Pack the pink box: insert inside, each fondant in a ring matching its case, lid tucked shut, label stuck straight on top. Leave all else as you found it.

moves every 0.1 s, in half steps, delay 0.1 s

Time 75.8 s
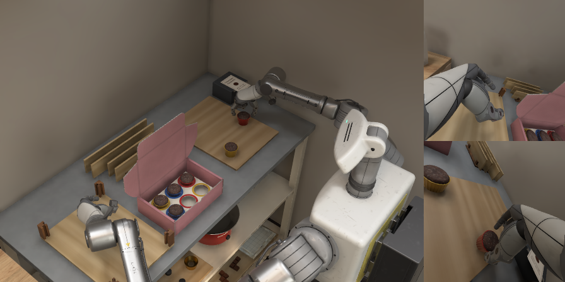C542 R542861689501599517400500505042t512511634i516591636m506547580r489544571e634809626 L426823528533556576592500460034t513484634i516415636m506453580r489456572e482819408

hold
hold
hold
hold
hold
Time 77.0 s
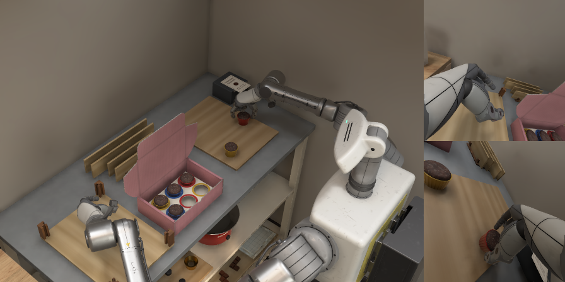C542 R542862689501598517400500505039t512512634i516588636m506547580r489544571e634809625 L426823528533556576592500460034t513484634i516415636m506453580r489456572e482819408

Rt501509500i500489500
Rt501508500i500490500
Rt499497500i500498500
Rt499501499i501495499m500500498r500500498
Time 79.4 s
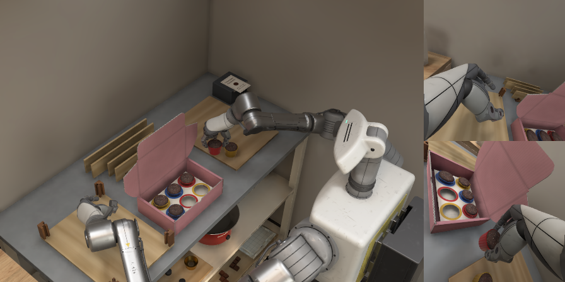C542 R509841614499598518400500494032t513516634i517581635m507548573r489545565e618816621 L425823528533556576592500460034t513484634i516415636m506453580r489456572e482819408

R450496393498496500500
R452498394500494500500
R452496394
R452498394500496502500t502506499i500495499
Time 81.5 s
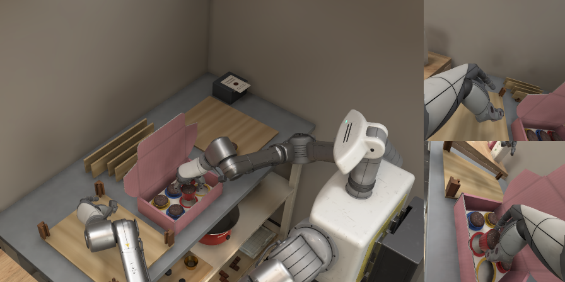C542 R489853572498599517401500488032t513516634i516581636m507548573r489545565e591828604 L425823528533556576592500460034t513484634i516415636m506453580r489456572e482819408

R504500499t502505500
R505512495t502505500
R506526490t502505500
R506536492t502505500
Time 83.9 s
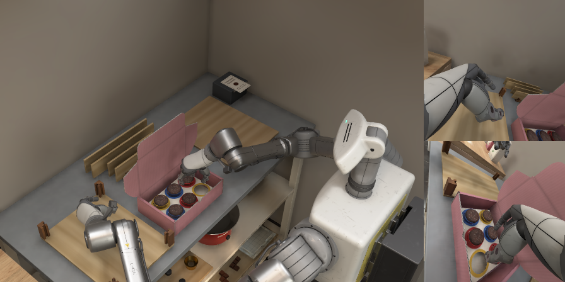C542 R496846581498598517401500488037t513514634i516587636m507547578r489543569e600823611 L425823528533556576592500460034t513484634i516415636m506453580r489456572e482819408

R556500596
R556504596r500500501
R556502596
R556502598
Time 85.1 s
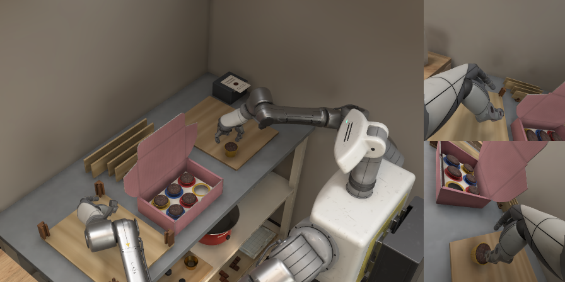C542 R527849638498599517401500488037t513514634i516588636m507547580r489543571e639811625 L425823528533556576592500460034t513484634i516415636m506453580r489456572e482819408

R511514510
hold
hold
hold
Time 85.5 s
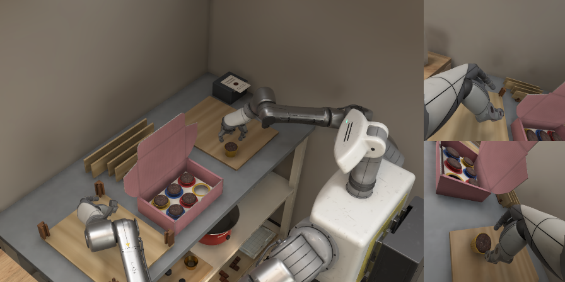C542 R528852640498599517401500488037t513514634i516588636m507547580r489543571e641811624 L425823528533556576592500460034t513484634i516415636m506453580r489456572e482819408

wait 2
R500500498
hold
R501498498
hold
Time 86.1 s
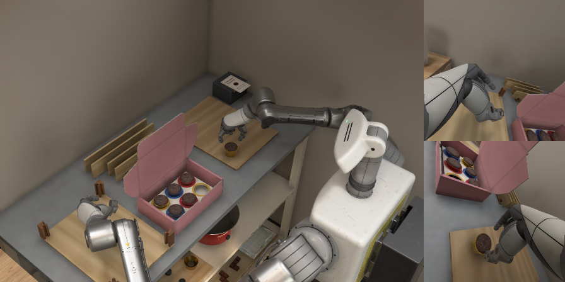C542 R528852640498599517401500488037t513514634i516588636m507547580r489543571e640811624 L425823528533556576592500460034t513484634i516415636m506453580r489456572e482819408

hold
R503522497t500497500i501503500
R503546495
R503554497
R502542500t500498500
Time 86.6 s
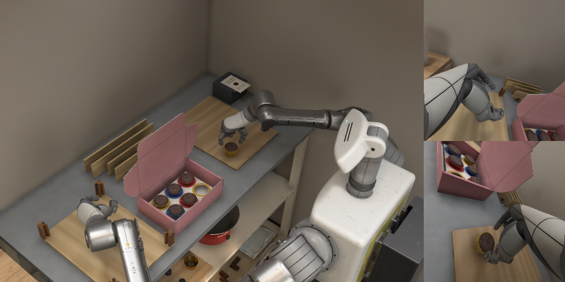C542 R528858639498599517401500488040t512512634i517590636m507547580r489543571e641815623 L425823528533556576592500460034t513484634i516415636m506453580r489456572e482819408

R502524500
hold
hold
hold
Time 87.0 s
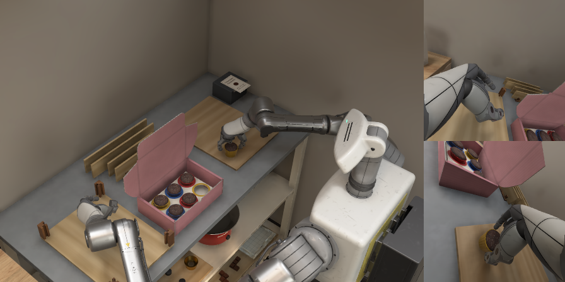C542 R528862640498599517401500488042t512511634i517590636m507547580r489543571e641816622 L425823528533556576592500460034t513484634i516415636m506453580r489456572e482819408

Rt500502500i499497500
Rt501506500i500494500
Rt502509500i500491499
Rt501510500i500489499
Rt501508500i500493500
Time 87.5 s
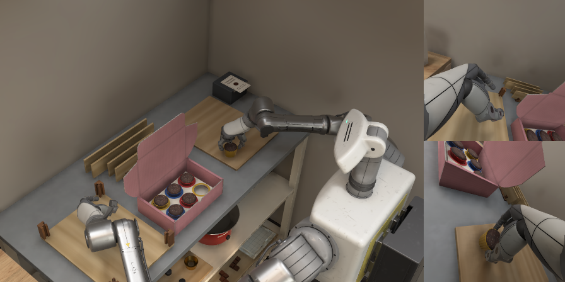C542 R528862640498599517401500488031t513517634i516583635m507547580r489543571e641816622 L425823528533556576592500460034t513484634i516415636m506453580r489456572e482819408

Rt499498500i500498500
Rt499501500i501496500m500500497r500500497
Rt499501499
R501486498t500506499i500494499m500500496r500500497
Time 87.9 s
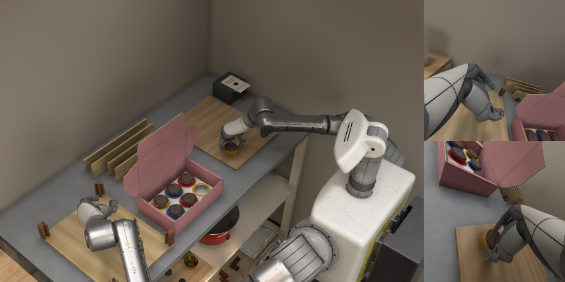C542 R528862640498599517401500488033t513516634i517582636m507547578r489543569e641816622 L425823528533556576592500460034t513484634i516415636m506453580r489456572e482819408

R501464498t500506499m500500497r500500497
R501436498t500506500m500500497
R499414494t500505500m500500497r500501498
R490412476t500505500i501495500r500501498
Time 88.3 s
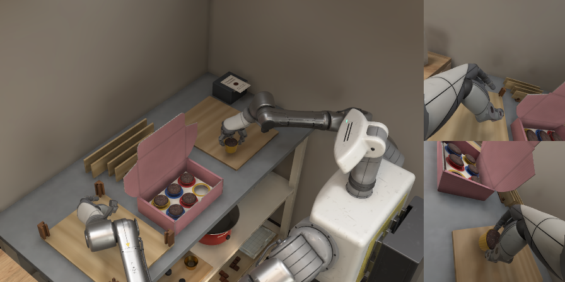C542 R528851639498599517401500488032t513516634i516581635m507547574r489544566e640811624 L425823528533556576592500460034t513484634i516415636m506453580r489456572e482819408

R473428447
R461456421
R451478407
R447490399
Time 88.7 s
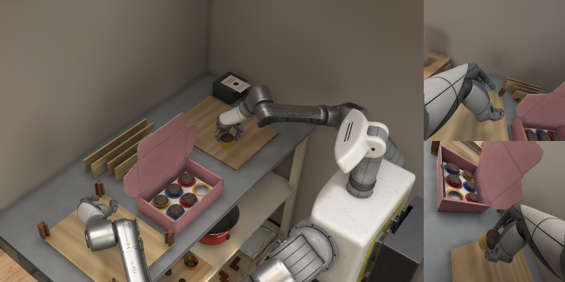C542 R521841625498599517401500488032t513516634i516581636m507547573r489544565e632810625 L425823528533556576592500460034t513484634i516415636m506453580r489456572e482819408

R449494397
R449496399
R449496399
R449498399
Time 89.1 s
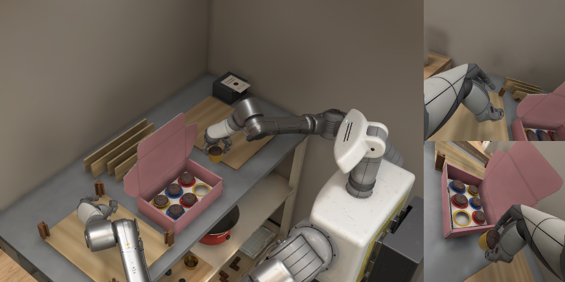C542 R510841605498599517401500488032t513516634i516581636m507547573r489544565e617816621 L425823528533556576592500460034t513484634i516415636m506453580r489456572e482819408

R450502401
R460520417
R472546441
R486560468
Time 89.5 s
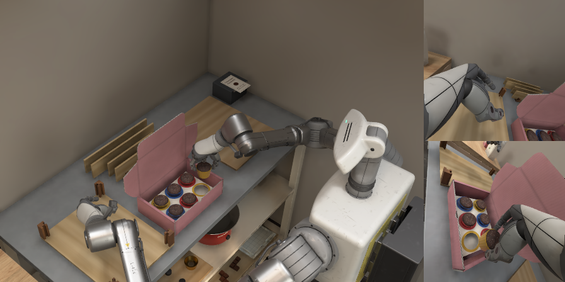C542 R500847587498598517401501488032t513516634i516582636m507547573r489544565e605821614 L425823528533556576592500460034t513484634i516415636m506453580r489456572e482819408

R497552488
R502532500
hold
hold
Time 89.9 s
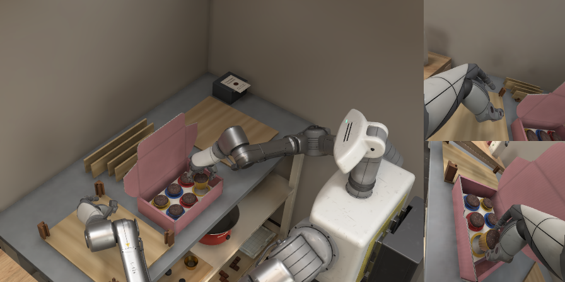C542 R500853586498599517401500488032t513516634i516582636m507547573r489544565e605826612 L425823528533556576592500460034t513484634i516415636m506453580r489456572e482819408

hold
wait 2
R505498503
hold
hold
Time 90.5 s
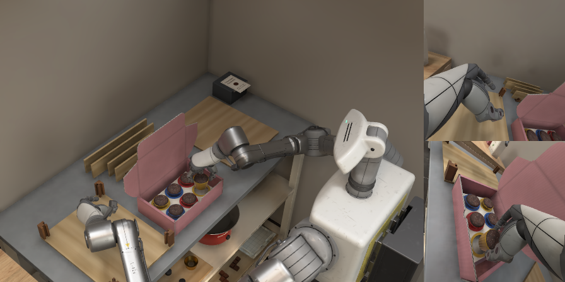C542 R500853586498599517401500488032t513516634i516582636m507547573r489544565e606826612 L425823528533556576592500460034t513484634i516415636m506453580r489456572e482819408

hold
R505510497
R507526494
R505538495
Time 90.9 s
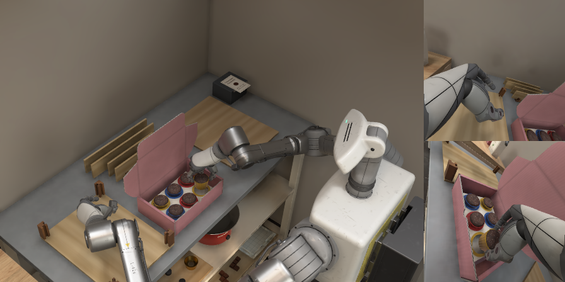C542 R500854586498599517401500488032t513516634i516582636m507547573r489544565e606827611 L425823528533556576592500460034t513484634i516415636m506453580r489456572e482819408

R504540499
R504534499
R504524499
R502512500
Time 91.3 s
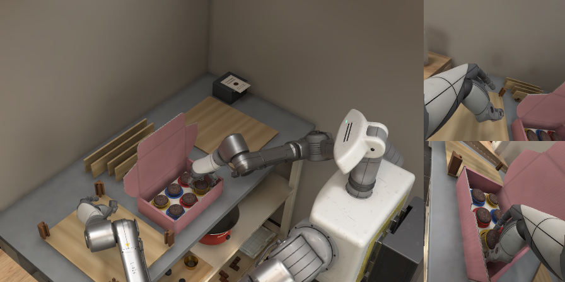C542 R501862586498599517401500488032t513516634i516582636m507547573r489544565e608831609 L425823528533556576592500460034t513484634i516415636m506453580r489456572e482819408

hold
hold
hold
R504500501t500503500i500497500 Lt501497500i500504500
Rt500499500i500499500 Lt501493500i500507500
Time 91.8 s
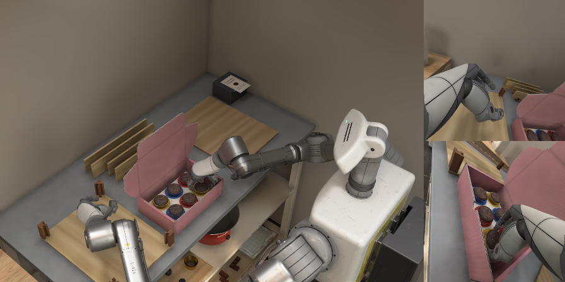C542 R500863586498599517401500488032t513516634i516582636m507547573r489544565e608831609 L425823528533556576592500460034t513484634i516415636m506453580r489456572e482819408

Ri500501500 Lt502490501i500510500
R502496500t500499500 Lt502490501i500506500
R502476500t500499500i500501500 Lt501496500i500506500
R502448500t500499500i500502500 Lt501497500i500505500
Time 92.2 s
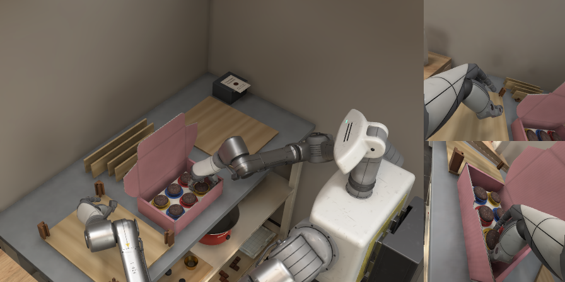C542 R501863586498599517401500488034t513514634i516583636m507547573r489544565e608830609 L425823528533556576592500460019t515473635i517423636m507453580r489456572e482819408

R503418505499502502500t499497500i500503500 Lt500497499i500505499r500500499
R507406513493506504500t500499500i500504500m500500503r500499503 Lt501489497i501511497m500500498r500500497
R515412536480518509500m500500505r500499505 L506500507t500499500i500501500m500501500r500500499
R522432557466528514500t500502500m500500505r500499505 L507502513t500495499i500506499m500500499r500500499
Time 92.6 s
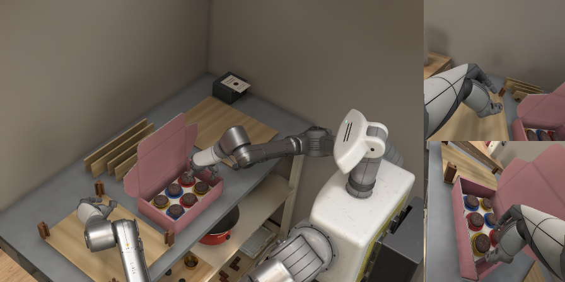C542 R501847587496599514400497491038t512513634i516586636m507547575r489544566e607824613 L425823528533556576592500460008t516467633i517432634m507453579r489456570e482819409

R527456570459534516500m500500504r500500504 L509506520t499505501i499495501m500500501r500500502
R528474574457536518500 L509506522
R528482574457536518500 L510508524t499504501m500500501r500500501
R529484571457536518500 L511510528
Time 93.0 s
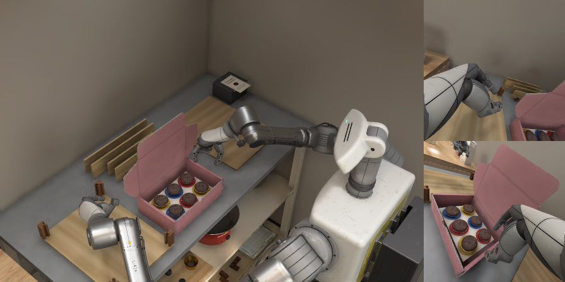C542 R505839600485598487402487517036t513514634i516587636m507547580r489543571e620828614 L427825532533556576592500460013t515470634i517429635m507453580r489456571e482821412

R529484571459536518500 L512512532
R527486570459536518500 L510514535
R522486569459536518500 L512514532
R514486569457536518500 L511512530
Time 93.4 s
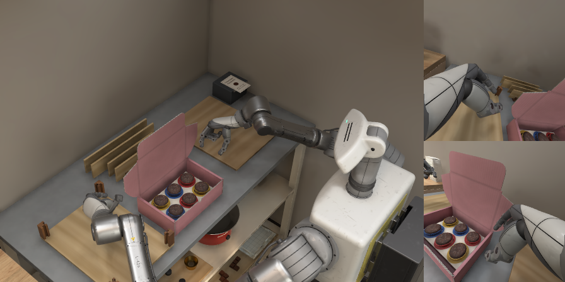C542 R509835614467588465412485545036t513514634i516587636m507547580r489543571e630833611 L428828538533556576592500460014t515471634i517428635m507453580r489456571e482824418

R500488568458536520500 L510510526
R483490568459536518500 L507508523
R467492561463534517500 L507508519
R459494553467530516500 L506506515
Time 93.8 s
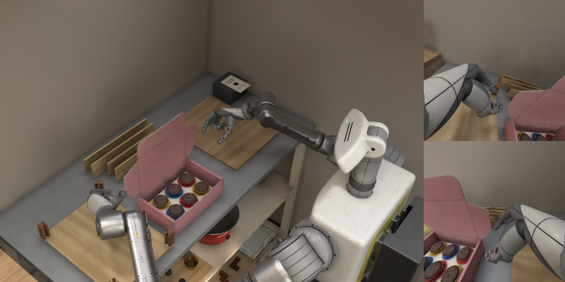C542 R507832627446569452428492569036t513514634i516587636m507547580r489543571e628838607 L430830544533556576592500460014t515471634i517428635m507453580r489456571e482827422

R464496539474524512500 L505504511
R473496527483516508500 L506500507
R486496511493508504500 L505498503
hold
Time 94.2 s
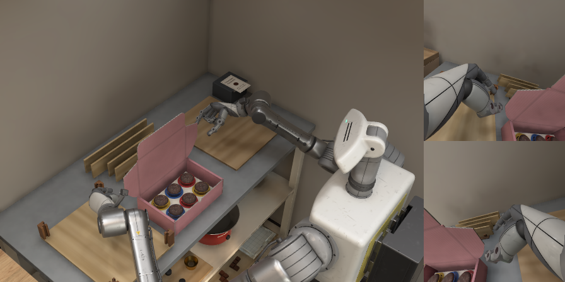C542 R500831635434556450439500579036t513514634i516587636m507547580r489543571e622840604 L430831546533556576592500460014t515471634i517428635m507453580r489456571e483828424

R501498498500502500500
hold
hold
hold
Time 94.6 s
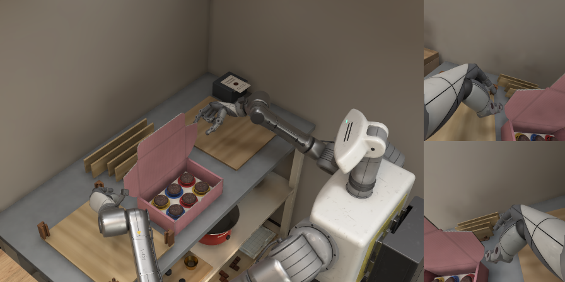C542 R500831635434556450440500580036t513514634i516587636m507547580r489543571e622841604 L430831546533556576592500460014t515471634i517428635m507453580r489456571e483828424

hold
hold
R501498498
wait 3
Re508488515
R501498498e524470533
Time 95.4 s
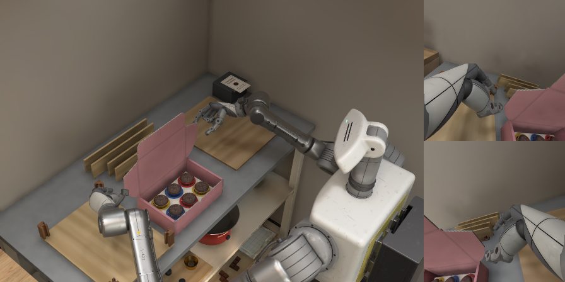C542 R499831635434556450440500580036t513514634i516587636m507547580r489543571e622840604 L430831546533556576592500460014t515471634i517428635m507453580r489456571e483828424

Re533456544
Re533450544
Re525458535
hold
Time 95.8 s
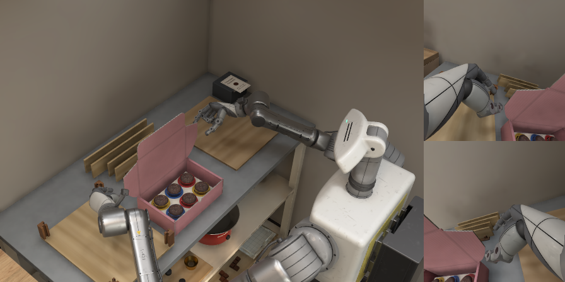C542 R499831635434556450440500580036t513514634i516587636m507547580r489543571e629831613 L431831546533556576592500460014t515471634i517428635m507453580r489456571e483828424

hold
hold
R495508487t500501500i500497500 L511506512
R488516474t501504500i500494500 L522514524
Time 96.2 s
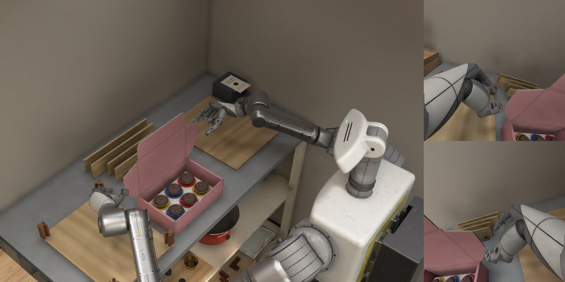C542 R499832634434556450440500580036t513514634i516587636m507547580r489543571e629831613 L431832547533556576592500460014t515471634i517428635m507453580r489456571e483828425

R479516462t501508500i500490500 L532516538
R474508459t502510500i500489500 L534510541
R475502463t502509500i500494500 L531504536
R483500473t501508500i500494500 L524500525
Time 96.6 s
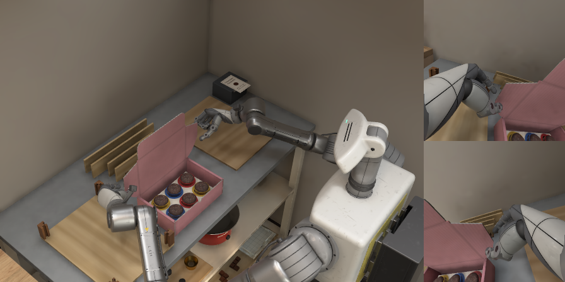C542 R494834627434556450440500580021t514524634i516575636m507547580r489543571e625835609 L437835555533556576592500460014t515471634i517428635m507453580r489456571e485833431

R492498485t500502499i501493498r500500499 L515498513
Rt500499500i500497500r500500501
Rt500501500
Rt500502500i500499500r500500501
Rt500501500i499498500 Lt501497500
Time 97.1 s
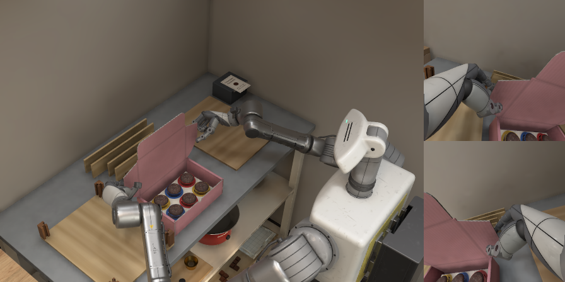C542 R493835625434556450440500580016t515527634i517572636m507547580r489543572e624836608 L439834557533556576592500460014t515471634i517428635m507453580r489456571e486834433

Rt501503500i500495500 Lt501494500i500503500
Rt501504500i500496500
Ri501494500 Lt501495500i500503500
R501498498t501504500i501494500 Lt501496500i500503500
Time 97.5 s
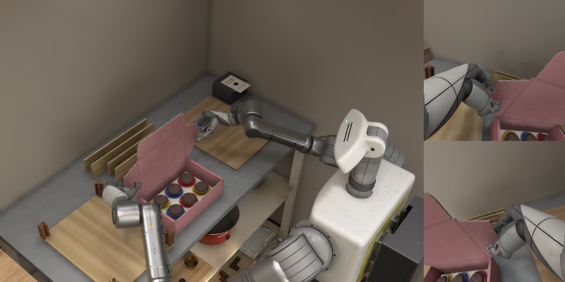C542 R493835625434556450440500580010t515531634i517567636m507547580r489543572e624836608 L439835557533556576592500460008t516466634i517430635m507453580r489456571e486834433

Rt500503500i500495500 Lt501496500i500503500
Rt500503501i500494500 Lt501496500i500504500
Rt500503500i500494500 Lt501496500i500504500
Rt501504500i501494500 Lt500496500i500504500
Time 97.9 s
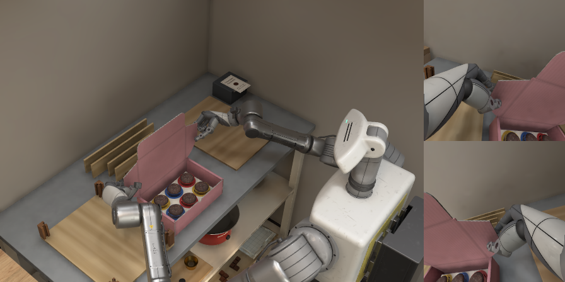C542 R493835625434556450440500580003t516534634i517561636m507547580r489543572e624836608 L439835557533556576592500460001t517461634i517434635m507453580r489456571e486834433

Rt501506500i501495500 Lt500496500i500504500
Lt500501500i501504500
Rt501505500 Li501504500
Rt500501499 Li501504501
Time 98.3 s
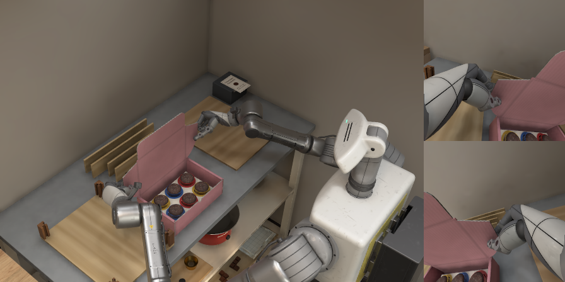C542 R493835625434556450440500580000t517539635i518556636m507547580r489543572e624836608 L439835557533556576592500460000t517460634i518439635m507453580r489456571e486834433

Rt501506498i501492498m500500499r500500498 Li500504500
Rt501511496i502487495m500500497r500500497 Li500505500
Rt501514495i502484494m500500496r500500497 Lt501494499i501505498
Rt501514495i502486494r500500497 L502496500500498500500t501489497i501509496m500500497r500500497
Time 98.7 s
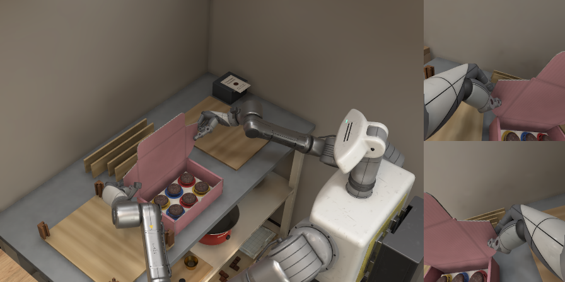C542 R493835625434556450440500580000t517540634i518555635m507547578r489544570e624836608 L438835557533556576592500460000t517461634i518443636m507453580r489456571e485834433

R505498497500506502500t501514495m500500497r500500497 L508498498500494500500t501484495i502513494
R507498494500512502500t501514496m500500497r500500497 L511498495502490500500t501485495m500500496r500500497
R511498487499518502500t501514496m500500497r500500497 L519498492504482499500t501486495m500500497r500500497
R514498480499524502500t501513496m500500497r500500497 L523498493504476499500t501487495m500500497r500500497
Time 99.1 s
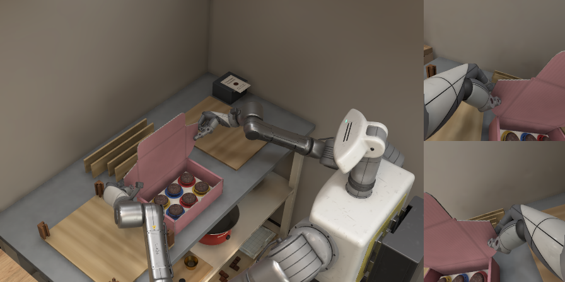C542 R493835625431555454445500583000t517541634i518555635m507547574r489544566e624840605 L439835556529556578594500465000t517458634i518444635m507453576r489456568e489838433

R515498478497528505500t501513495m500500497r500501497 L527498494504472499500t501487496m500500497r500500497
R514498474497530505500t501512495m500500497r500501497 L529498493504470499500t501488496m500500497r500499497
R512500471497530505500t501512496m500500497 L532498495506470501500t500488496m500500497r500499497
R507500470499530504500t501511496m500501498r500501498e475542438 L533498498506470501500t500489496m500500497r500499497e556546538
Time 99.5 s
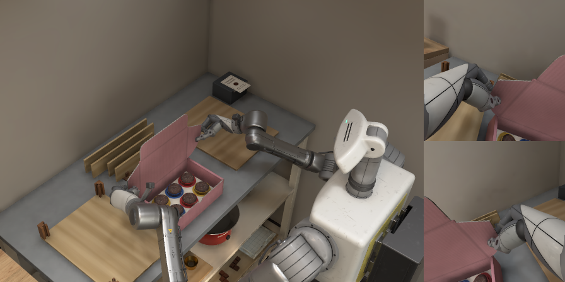C542 R496835622422553468462500593000t517542633i518556635m507547570r489544562e622850592 L443835554513554583599500485000t517457634i518443635m507453573r489456564e500849438

R505498468499528504500t500511496m500501498 L533500502506472499500t500489496m500500497r500499497
R502498467499526504500t500511496m500502499r500501499 L534498506506474499500t500490496m500500497
R500500465499526506500t500510497i503484494m500501499r499502499 L533500509506474501500t500490496m500499498r500499498
R498500466499526506500t500511496 L531498511504474501500t500490496m500499498r500499499
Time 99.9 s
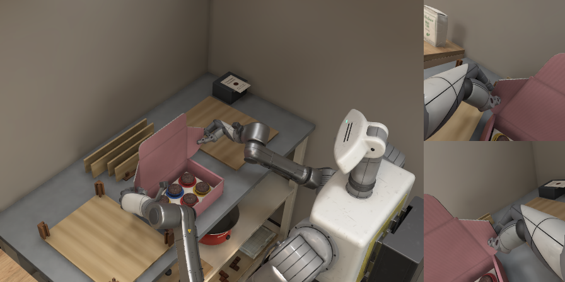C542 R498834618415551484481500598000t517542633i518556636m507549568r489546561e617858580 L448834554496550586600500505000t517457634i518442635m507453569r489455561e511857445

R496498466499524504500t500511496 L531498511504476501500t500489497
R495498468499524504500t500512496e472512459 L532498513504476501500t500489497e546518545
R493500469499524504500t500512496e479504480 L530500513504478501500t500489496e531510536
R491500469499522506500t500512496e483500490 L528500516504478501500t500489496e515504527
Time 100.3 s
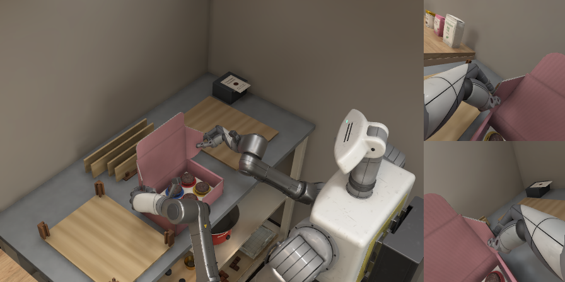C542 R497834613412548500499500600000t517541634i519556636m507549568r488547560e612861571 L452834555480548585597500523000t517457634i518443635m507452568r489454560e521861454

R491502469501518506500t500512496e483500488 L528502516504480501500t500488496e511502520
R493506469501516504500t500513496e487502487 L530506513504484501500t500488496e512502518
R497508470501512504500t500513496e491502490 L529508510504488501500t500488496e510504508
R500510473499508504500t500513496e499502496 L526510506504492501500t500488495e504502499
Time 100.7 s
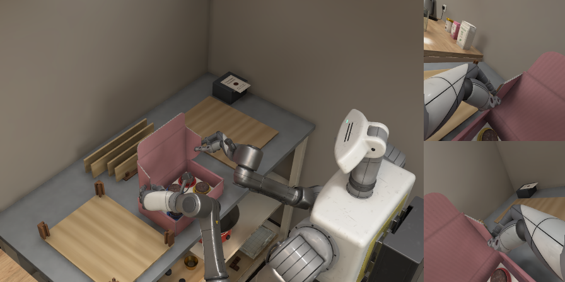C542 R497835608412545512514500599000t517540634i518556636m507549568r488547560e611861568 L457835557468545583593500536000t517458634i518442635m507452568r489454560e523862456

R503512477t500513495e507500504 L523512503t500488495e500502490
R507516478500500500500t500513495e514500507 L522516499t500488495e498502484
R509520477t500514495e517504502 L523522494500502500500t500488496e504504481
R509524479t500514495 L523526493t500487495e510506481
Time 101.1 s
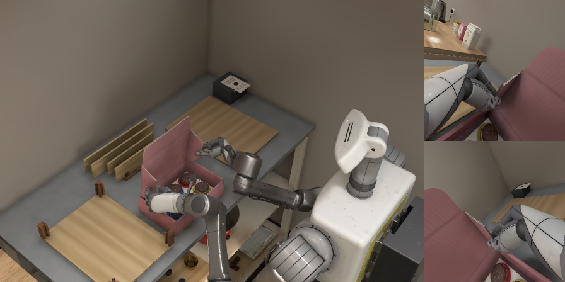C542 R499837605411543517518499598000t517540634i519557636m507549568r488547560e613862568 L460837556464543583592501540000t517459634i517441636m507452568r489454560e524862453

R510528481t501514495 L521528493t500487495e512508483
R508530484t501514495 L518530496t500487495e512508483
R508532484t501514495 L516532496t500487496
R507532486t501514495 L516532496t500487496
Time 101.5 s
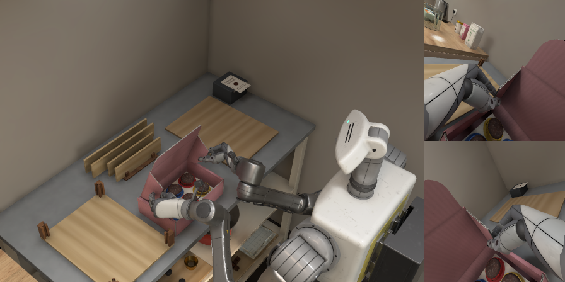C542 R502842602411543517518499598000t517539634i519557636m507549568r488547560e618864566 L464842554463543583592501540000t517459634i517441636m507452568r489454560e527864450

R505534486t501514496 L512532497t500487496
R504532489t501514496 L510532500t500486496
R500530492t501514496 L508528500t500486496i503516494
R499526494t501514496 L507526503t500486496
